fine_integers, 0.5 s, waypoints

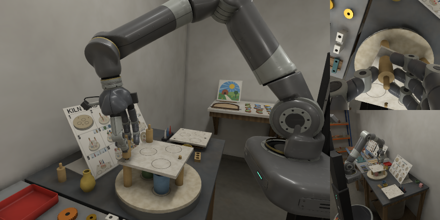R 556 38 197, -17 -5 -98, 14 -99 3, 23, tips 0 -22 175, 30 16 177, 0 24 178, -30 17 177. Base. Camera 361 559 441, 13 -96 -24, -99 -14 2
55597,3766,19721,30801,2162,-2656,2275,0,-2237,17536,3034,1633,17683,0,2369,17839,-3034,1672,17676,0,0,0

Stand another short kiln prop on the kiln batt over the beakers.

55573,3792,18750,30799,2163,-2652,834,0,-1644,17340,3034,1710,17692,0,1481,17552,-3034,1660,17681,24,0,-5
